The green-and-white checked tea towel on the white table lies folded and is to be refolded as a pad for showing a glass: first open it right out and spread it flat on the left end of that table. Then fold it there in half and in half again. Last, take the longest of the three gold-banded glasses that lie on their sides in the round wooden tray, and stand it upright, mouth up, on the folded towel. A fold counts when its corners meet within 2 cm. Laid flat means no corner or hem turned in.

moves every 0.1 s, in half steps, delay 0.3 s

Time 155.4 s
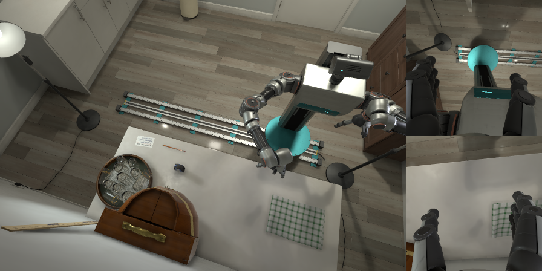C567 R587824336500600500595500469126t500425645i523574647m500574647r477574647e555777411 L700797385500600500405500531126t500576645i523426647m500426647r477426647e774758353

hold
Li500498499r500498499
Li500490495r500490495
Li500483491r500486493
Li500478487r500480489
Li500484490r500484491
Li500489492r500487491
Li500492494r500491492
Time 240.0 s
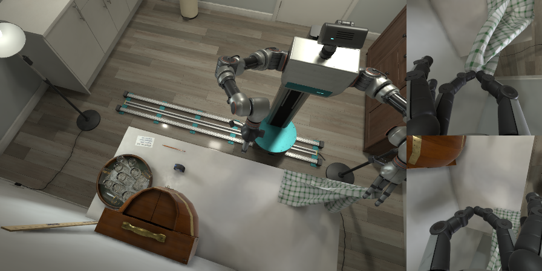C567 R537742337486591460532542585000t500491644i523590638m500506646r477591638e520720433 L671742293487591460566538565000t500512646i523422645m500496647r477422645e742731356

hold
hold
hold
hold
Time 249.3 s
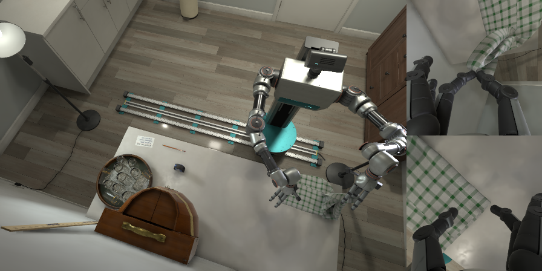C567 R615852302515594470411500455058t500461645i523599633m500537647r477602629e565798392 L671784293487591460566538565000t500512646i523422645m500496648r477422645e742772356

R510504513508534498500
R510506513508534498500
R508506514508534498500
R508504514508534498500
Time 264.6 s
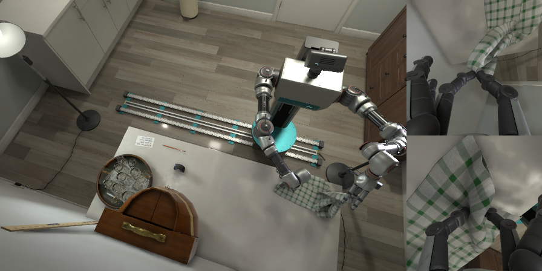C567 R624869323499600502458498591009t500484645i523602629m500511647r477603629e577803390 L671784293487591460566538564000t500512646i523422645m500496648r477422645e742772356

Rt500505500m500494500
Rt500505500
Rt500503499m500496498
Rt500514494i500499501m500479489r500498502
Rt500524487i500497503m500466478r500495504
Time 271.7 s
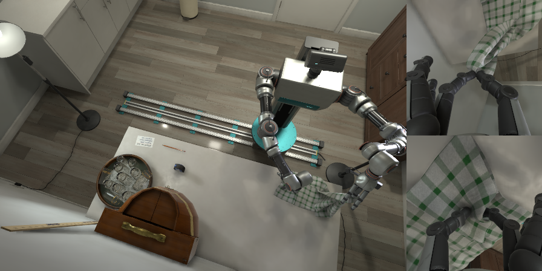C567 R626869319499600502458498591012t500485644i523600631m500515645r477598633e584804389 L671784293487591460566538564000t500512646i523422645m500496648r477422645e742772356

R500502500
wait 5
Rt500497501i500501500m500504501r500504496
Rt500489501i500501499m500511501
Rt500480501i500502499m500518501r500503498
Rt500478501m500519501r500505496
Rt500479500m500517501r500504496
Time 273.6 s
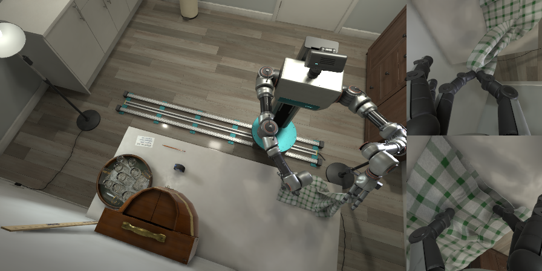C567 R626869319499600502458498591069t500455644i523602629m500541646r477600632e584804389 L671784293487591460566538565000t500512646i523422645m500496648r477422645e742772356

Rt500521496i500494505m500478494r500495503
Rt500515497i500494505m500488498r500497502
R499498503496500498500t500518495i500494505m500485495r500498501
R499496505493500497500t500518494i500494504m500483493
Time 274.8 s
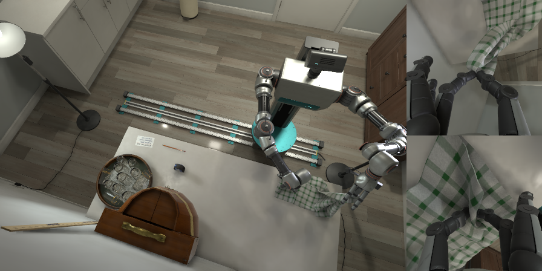C567 R625869321501600499458501591000t500487643i523584643m500504641r477588641e578803390 L671784293487591460566538564000t500512646i523422645m500496648r477422645e742772356

R496498505
R496500505
R498500504
R499500505
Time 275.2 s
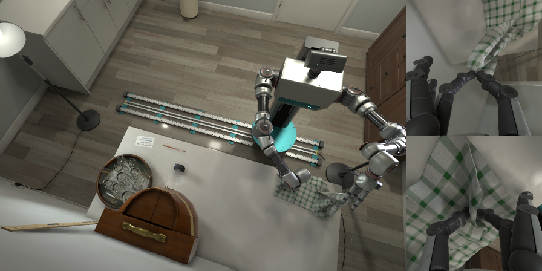C567 R625869322501600499458501591000t500487643i523584643m500504641r477585643e577803390 L671784293487591460566538565000t500512646i523422645m500496648r477422645e742772356

R499500505
R498500504
R498500504
R499500505
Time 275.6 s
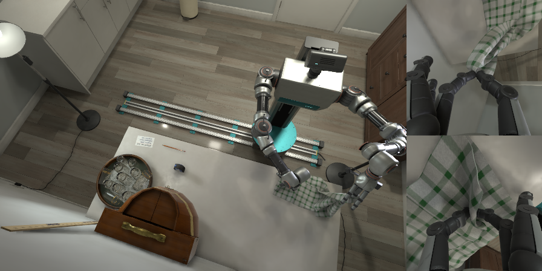C567 R624869323501600499458501591000t500487643i523584643m500504641r477585643e575803390 L671784293487591460566538565000t500512646i523422645m500496648r477422645e742772356

R499498505
R498498504
hold
hold
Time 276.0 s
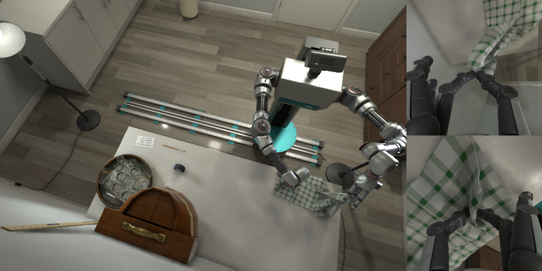C567 R624869324501600499458501591000t500487643i523584643m500504641r477585643e573802390 L671784293487591460566538565000t500512646i523422645m500496648r477422645e742772356

hold
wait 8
R498488501500502500500
R497474502
R493458504500504500500
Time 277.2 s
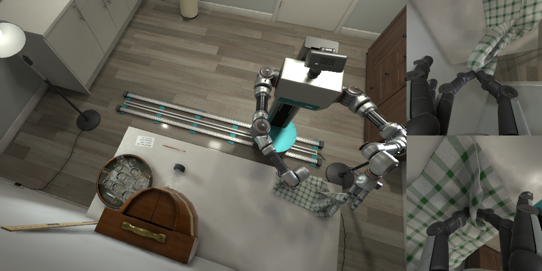C567 R624869325501600499458501591000t500487643i523584643m500504641r477585643e573802390 L671784293487591460566538565000t500512646i523422645m500496648r477422645e742772356

R490446503500506500500
R486432504500506500500
R477422505498508501500
R465422505497510502500
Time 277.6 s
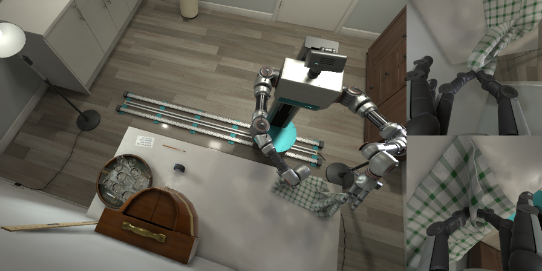C567 R622860325501600499461501592000t500487643i523584643m500504641r477585643e570797391 L671784293487591460566538564000t500512646i523422645m500496648r477422645e742772356

R455426506492510502500
R449430505489510502500
R448430506492510502500
R448432506492510502500
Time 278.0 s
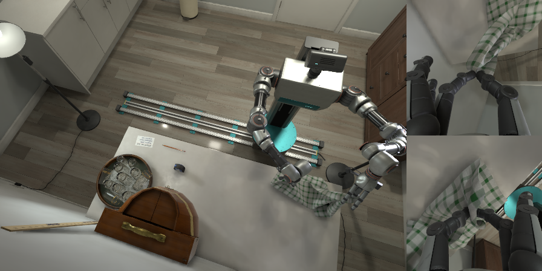C567 R615843326499600495467505594000t500487643i523584643m500504641r477585643e563788393 L671784293487591460566538564000t500512646i523422645m500496648r477422645e742772356

R449432505490510503500
R448432506490510503500
R447432504491510501500
R445434505491510501500
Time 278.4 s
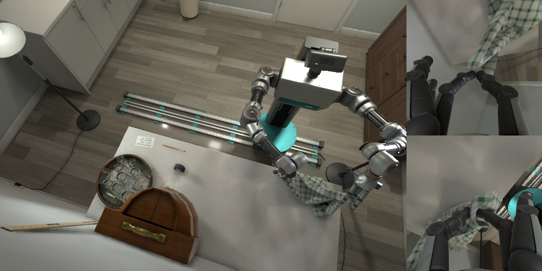C567 R604828327497599487474511596000t500487643i523584643m500504641r477585643e553779399 L671784293487591460566538564000t500512646i523422645m500496648r477422645e742772356

R443436506490510503500
R440440509489512502500
R435444509488512500500
R431448509489510502500
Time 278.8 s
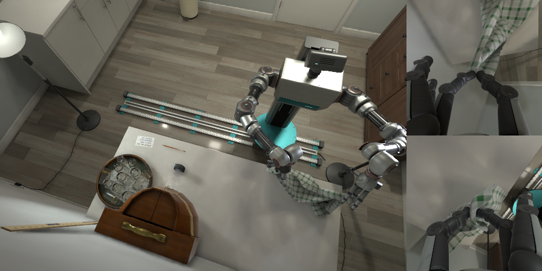C567 R591813328494598480481518597000t500487643i523584643m500504641r477585643e545771405 L671784293487591460566538564000t500512646i523422645m500496648r477422645e742772356

R429450510489512502500
R430452512487512501500
R428452513487512501500
R427454511488512500500
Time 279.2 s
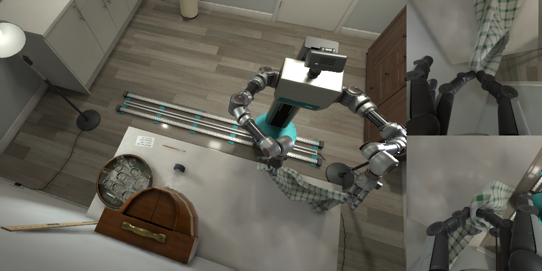C567 R576801330492596473490527596000t500487643i523584643m500504641r477585643e536767413 L671784293487591460566538564000t500512646i523422645m500496648r477422645e742772356

R432454511488510500500
R440460509489510502500
R449468508491508501500
R462474507494506501500
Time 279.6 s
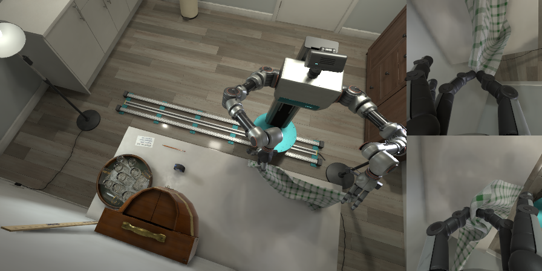C567 R562792332490593465497535594000t500487643i523584643m500504641r477585643e530764420 L671784293487591460566538564000t500512646i523422645m500496648r477422645e742772356

R474482504496504500500
R487490501
R496498500498502501500
hold
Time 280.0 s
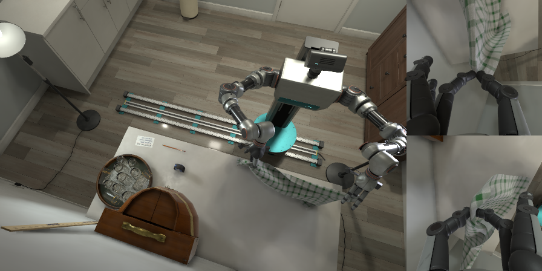C567 R551785333487591460502541591000t500487643i523584643m500504641r477585643e525763426 L671784293487591460566538564000t500512646i523422645m500496648r477422645e742772356

R503500501500500500500
hold
R500498500 L500498500
R500490500e501484502 L500490500e500490500
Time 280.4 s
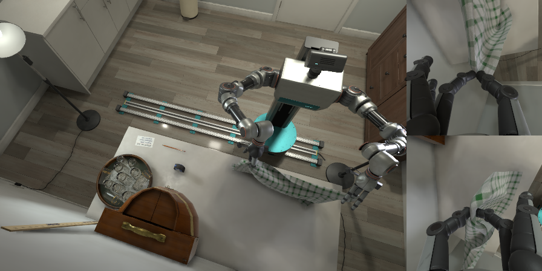C567 R551785333487590459503542591000t500487643i523584643m500504641r477585643e524762427 L671784293487591460566538565000t500512646i523422645m500496648r477422645e742772356

R500476500e501470502 L500476500e500476500
R501464502e500462500 L501464502e500464500
R501456502e500458500 L501456502e500458500
R500448500e502452499 L500448500e497452499
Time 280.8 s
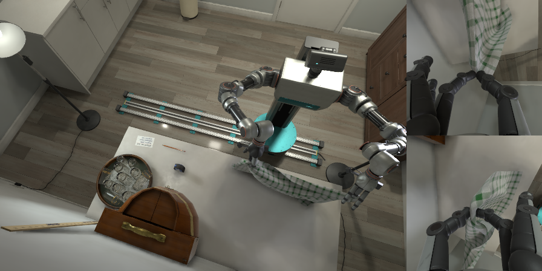C567 R551782333487590459503541591000t500487643i523584643m500504641r477585643e525759427 L671781292487591460566538565000t500512646i523422645m500496648r477422645e742770356

R499446498e504452500 L500446500e496450500
R500456500e502458499 L500456500e498458501
R498462501e500462500 L500462500e500462500
R498464501e498462501 L500464500e502462499
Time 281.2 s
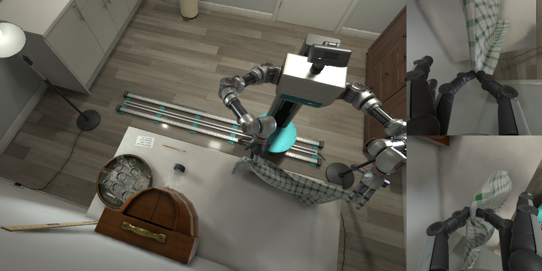C567 R551772333487590459503541591000t500487643i523584643m500504641r477585643e525752427 L671771293487591460566538565000t500512646i523422645m500496648r477422645e742762356

R500460500e500458500 L500458500e500458500
R500460500e500460500 L500460500e500460500
R500460500e500462500 L501462502e500462500
R500462500e500462500 L500462500e500462500
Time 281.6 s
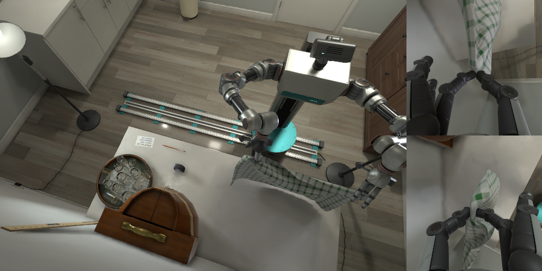C567 R551764333487590459503541591000t500487643i523584643m500504641r477585643e525743427 L671763293487591460566538565000t500512646i523422645m500496648r477422645e742753356

R500464500e500462500 L500462500e500462500
R500464500e500462500 L500462500e500462500
R500462500e500462500 L500462500e500462500
R500462500e500462500 L500462500e500462500
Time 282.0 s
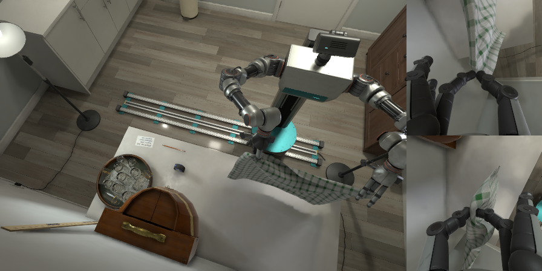C567 R551755333487590459503541591000t500487643i523584643m500504641r477585643e525734427 L671754293487591460566538565000t500512646i523422645m500496648r477422645e742744356

R500466500e498464501 L500466500e502464499
R500474500e496466500 L500474500e506468499
R500486500 L500486500e504480500
hold
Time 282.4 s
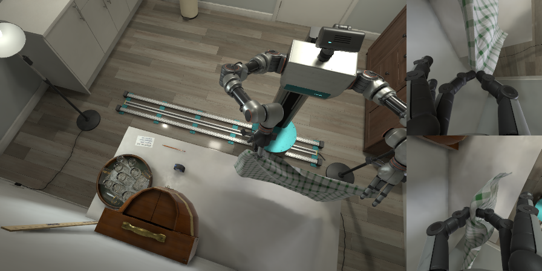C567 R551747333487590459503541591000t500487643i523584643m500504641r477585643e525725427 L671745293487591460566538565000t500512646i523422645m500496648r477422645e742736356

hold
hold
hold
hold
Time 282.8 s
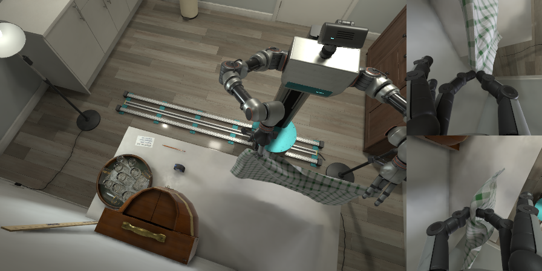C567 R551744333487590459503541591000t500487643i523584643m500504641r477585643e525721427 L671743293487591460566538565000t500512646i523422645m500496648r477422645e742732356

hold
R500498500
hold
hold
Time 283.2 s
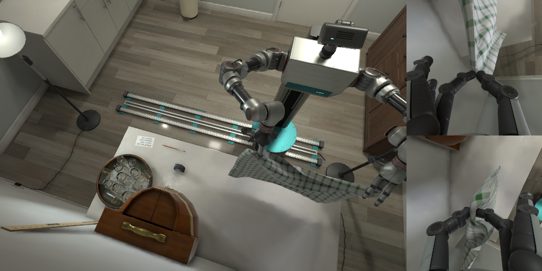C567 R551744333487590459503541591000t500487643i523584643m500504641r477585643e525721427 L671743293487591460566538565000t500512646i523422645m500496648r477422645e742732356

hold
hold
hold
hold
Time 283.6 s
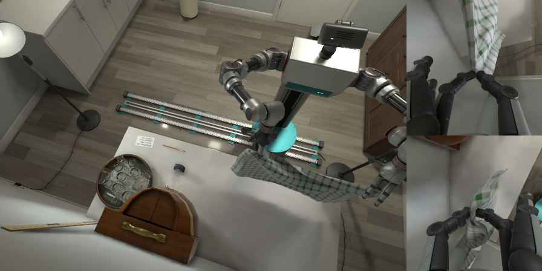C567 R551744333487590459503541591000t500487643i523584643m500504641r477585643e525721427 L671743293487591460566538565000t500512646i523422645m500496648r477422645e742732356

hold
hold
hold
hold
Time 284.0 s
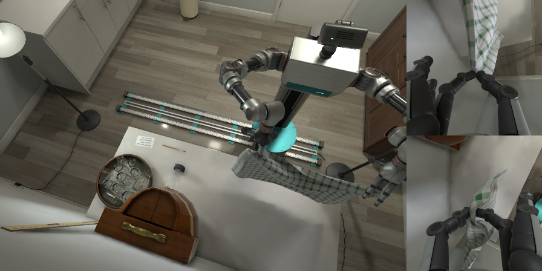C567 R551744333487590459503541591000t500487643i523584643m500504641r477585643e525721427 L671743293487591460566538565000t500512646i523422645m500496648r477422645e742732356

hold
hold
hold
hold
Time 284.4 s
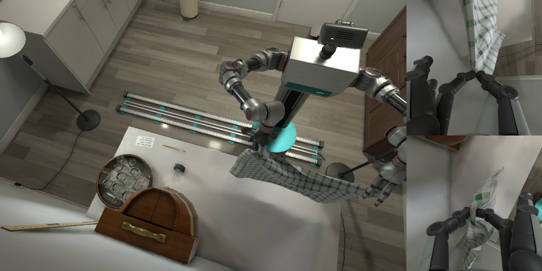C567 R551744333487590459503541591000t500487643i523584643m500504641r477585643e525721427 L671743293487591460566538565000t500512646i523422645m500496648r477422645e742732356

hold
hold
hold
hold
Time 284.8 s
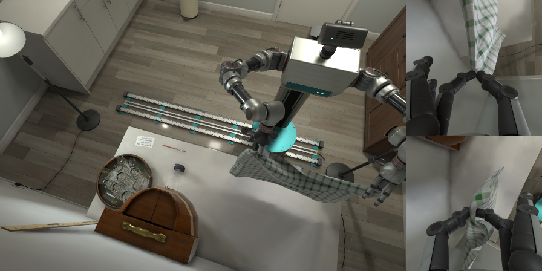C567 R551744333487590459503541591000t500487643i523584643m500504641r477585643e525721427 L671743293487591460566538565000t500512646i523422645m500496648r477422645e742732356

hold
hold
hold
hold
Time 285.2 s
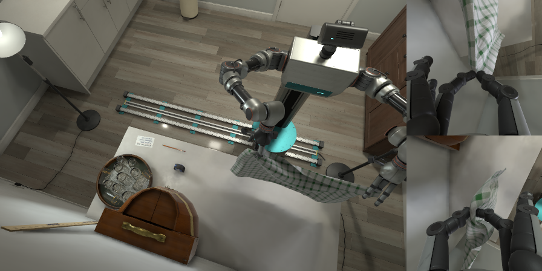C567 R551744333487590459503541591000t500487643i523584643m500504641r477585643e525721427 L671743293487591460566538565000t500512646i523422645m500496648r477422645e742732356

R499500498 L499500498
R495502489497500502500 L498502489496502500500
R491506477490498503500 L494506478489502502500
R488510465485498507500 L490512464483504503500
R484514451480498510500 L487516452478506502500
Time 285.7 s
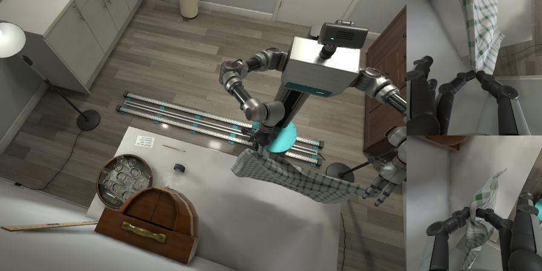C567 R551744332486590458503542591000t500487643i523584643m500504641r477585643e525721426 L671743292487590459567539564000t500512646i523422645m500496648r477422645e742732356

R480518437474496511500 L483518438472506503500t500482492m500524487
R474520427469496514500 L480522428466506506500t500479490m500528484
R472520423467496515500 L478524425464508506500t500477488m500531480
R474520422467496515500 L477524423463508504500t500474486m500535476e501536495
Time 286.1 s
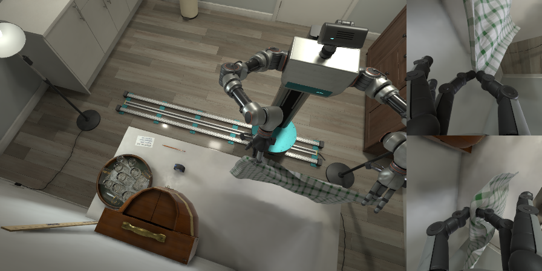C567 R547747322482582446498555583000t500487643i523584643m500504641r477585642e524724425 L668746281484582445568550554000t500512646i523422645m500496648r477422645e742736355

R473520421467496515500 L477524423462508507500t500472484m500538473e499534494
R473522421467496515500 L478524422462508507500t500470482m500540469e492544491
R473522421466498514500 L477524420465506507500e485548490
R472520419466498514500 L473522418466504509500e475546490
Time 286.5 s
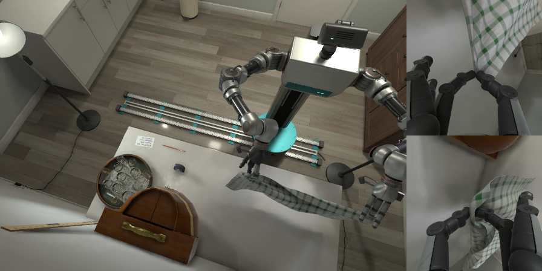C567 R542751306476567429489570570000t500487643i523584643m500504641r477585642e524728423 L664750266478567429569562538000t500512646i523422645m500496648r477422645e741742353

R470520415467500511500 L472522416466502509500
R471520414467500511500 L470520415467500511500
R471522414467500511500 L470520415465500512500m500541469
R471520414467500511500 L472520416465500512500
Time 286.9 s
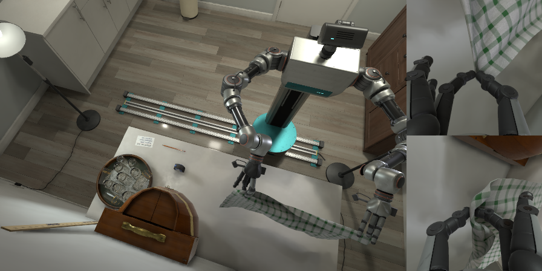C567 R535755285472543414480585549000t500487643i523584643m500504641r477585642e529737415 L658755245472543414565574516000t500512646i523422645m500495648r477422645e735754350

R473520421467500511500 L475522420467500511500
R475522428471502510500 L475522428470500511500
R489538470487502506500 L490540471487500506500t500471483
R507556519505500497500 L505562520508500498500
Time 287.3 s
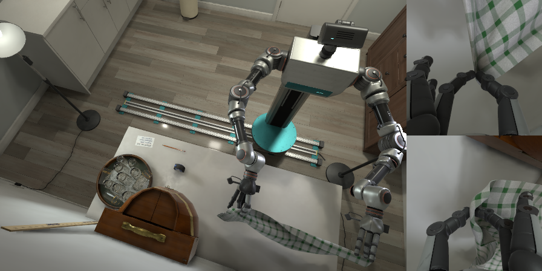C567 R529759267470519407473592527000t500487643i523584643m500504641r477585642e540746405 L652759226470519407559580497000t500511645i523422645m500495648r477422645e718765348

R517560551517500494500e447506532 L518562550517500494500t500475487i500501500m500536475r500501500e574512502
R520560560521500492500e447500537 L520560560521500492500t500476487m500535476
R520564560523500491500 L522564559521500492500t500474486m500538473
R519568559524500493500 L520568556524500493500t500472484i500499500m500541469r500499500
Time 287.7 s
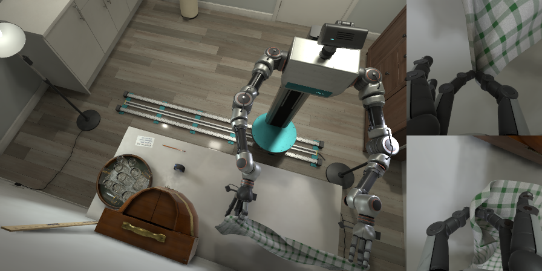C567 R529770267470520407473592528000t500487643i523584643m500504641r477585642e539751405 L652770227469520407559580498000t500511645i523423645m500495648r477423645e719772349

R518568557524500493500 L518570557524500493500
R519566559524500493500 L520564560524500493500
R521566562525500492500 L520564560524500493500
R523566561525500492500 L522564559524500493500e541498510
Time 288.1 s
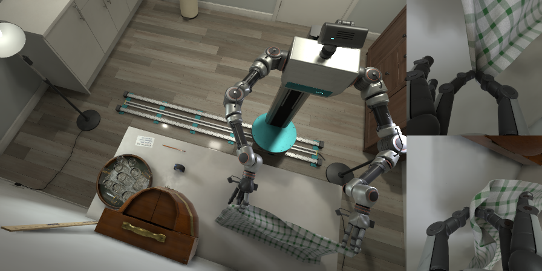C567 R533783279471534411477588541000t500487643i523584643m500504641r477585642e531751410 L656783239471534411563577509000t500511645i523423645m500495648r477423645e730773351

R521566558523500491500e480502521 L521566558524500493500
R518566557523500491500 L520566556524500493500
R519566559525500492500 L518566557525500492500
R520566560525500492500 L519564559523500491500
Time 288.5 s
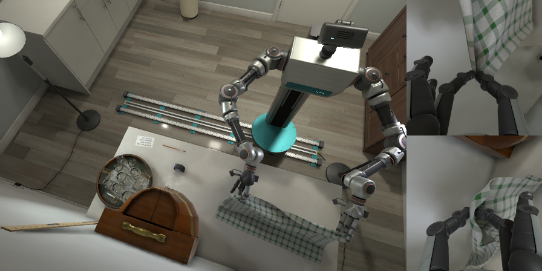C567 R538798292473550418482581556000t500487643i523584643m500504641r477585642e524754416 L660798252473550418567571521000t500510645i523422645m500495648r477422645e741774353

R522564559524500493500 L520562560523500491500
R520564560524500493500 L522562559524500493500e524496509
R520564560523500491500 L520562560524500493500e522500510
R521562562523500491500 L520562560524500493500e521506511
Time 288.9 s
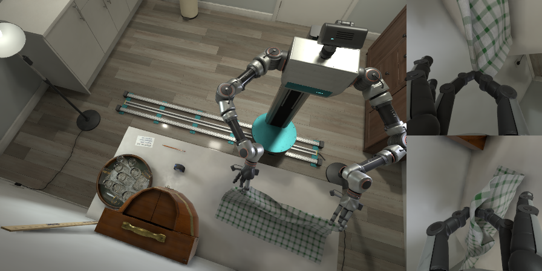C567 R542812306476565428487571569000t500487643i523584643m500504641r477585642e520756420 L664813266477565427571562533000t500507644i523422645m500498647r477422645e747776356

R521562562524500493500 L520564560525500492500t500483492i500499499m500525483r500499499e517506508
R521562562524498493500 L520562560525500492500i500496498r500496498
R520562560524500493500 L520560560524500493500t500482491i500495498m500527482r500495497
R520560560523500491500 L521560562524500493500t500484491i500502501m500526482r500502501
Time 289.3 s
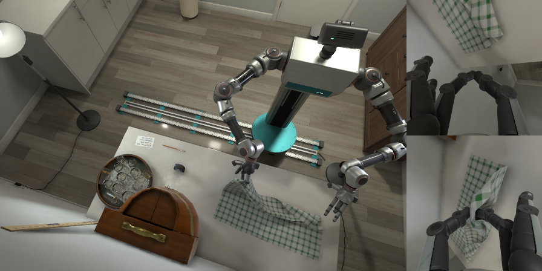C567 R547828321481579442491558581000t500487643i523584643m500504641r477585642e517760424 L669829281481579442575550544000t500507644i523422645m500497647r477422645e754777359

R521562562523500491500 L521562562523500491500t500489494i500507503m500519488r500507503
R520560560524500493500e499514503 L519562561523500491500t500494497i500507503m500512493
R522560564525500492500 L521560562524500493500t500500499i500507503m500504497r500507503
R523554565525500492500 L523554565524500493500t500501499i500499500m500503498r500499499
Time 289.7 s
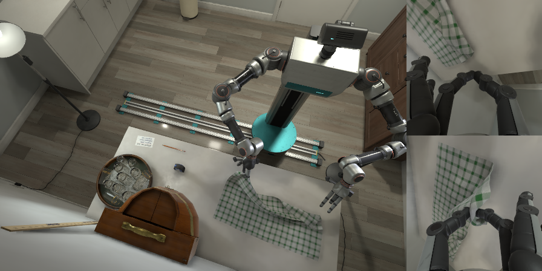C567 R551840334485588454493545589000t500487643i523584643m500504641r477586642e516763426 L673841293485588455577539551000t500507644i523420644m500496647r477420644e756779361

R524548570525500492500 L525548569525500492500t500501499i500492496m500503498r500492496e511502507
R524542574524500493500 L524542574525500492500i500488494r500487494e511502507
R525538576523500491500 L525538576525500492500i500488494r500488494e514500508
R525536576524500490500 L526536578525500492500i500491495r500491495
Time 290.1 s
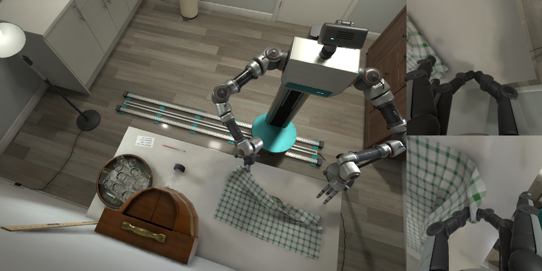C567 R556853349490595471496528596000t500487643i523584643m500504641r477586642e515767427 L678853308490595470579525556000t500509644i523426647m500494647r477426647e759782363

R524528570521500492500 L524528570521500492500i500494497r500494497
R520522560516500495500 L519520559516500495500i500496498r500496498
R515514545512500497500 L515514545512500497500
R511510533510500497500 L511510533510500497500i500499499
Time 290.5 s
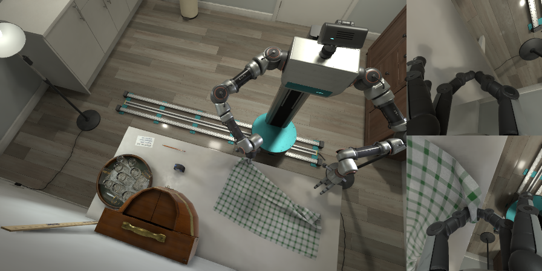C567 R562861366496599488497512599000t500487643i523584643m500504641r477586642e514771430 L684862325496599488580510559000t500510643i523413640m500495646r477413640e762782365

R506506517 L506506517i500499499
R503502505 L501502506
Li500499500
hold
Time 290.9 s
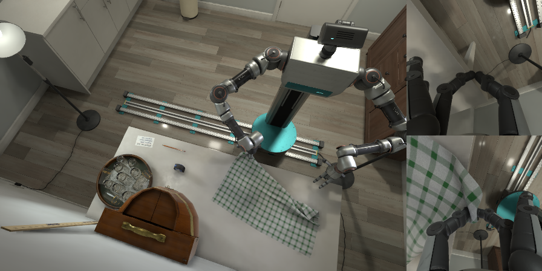C567 R565864375499600496497504600000t500487643i523584643m500504641r477586642e513773432 L687865335499600496580503560000t500510643i523410639m500495646r477410639e764783367

Lt500498500i500501500
Li500497498
hold
L499498498501498502500t500500499i500497498m500502499r500499499
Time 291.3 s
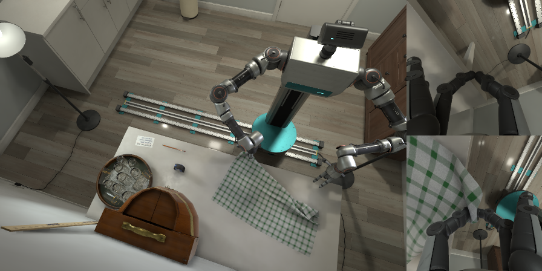C567 R565864375499600496497504600000t500487643i523584643m500504641r477586642e513774433 L687865335499600496580503560000t500509644i523409639m500495646r477410639e765783367

L500494493501490502500t500509501i500497497m500491501r500495496
L500488488502482503500t500522501i500496497m500477501r500490493
L499480482503474505500t500526501i500491492m500472501r500490492
L499478479505468504500i500492493m500478500r500492493
L500476477505466504500i500493494
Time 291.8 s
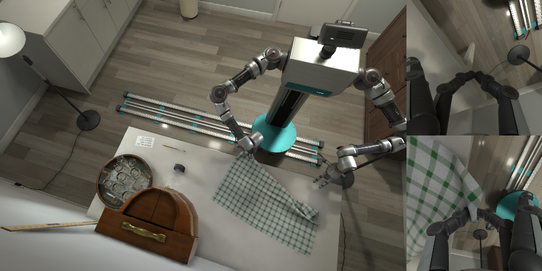C567 R565864375499600496497504600000t500487643i523584643m500504641r477586642e513774433 L687864334498600497578503562000t500510644i523406637m500494647r477409638e765783367

L498476478504466507500t500505500i500494494r500496496
L498476478504466507500i500496496r500496496
L500478477504466507500i500497497m500500499
L500478477503466505500i500496496e500486496
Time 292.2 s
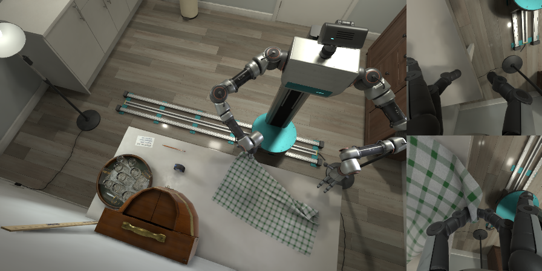C567 R565864375499600496497504600000t500487643i523584643m500504641r477586642e513774433 L687859330495600499559504581050t500535645i523401632m500467647r477402633e765781367

L498476478505466504500t500499500i500496496m500501500
L498476478504466507500r500496496
L498480478504468507500i500496496
L500482477504468507500i500496496
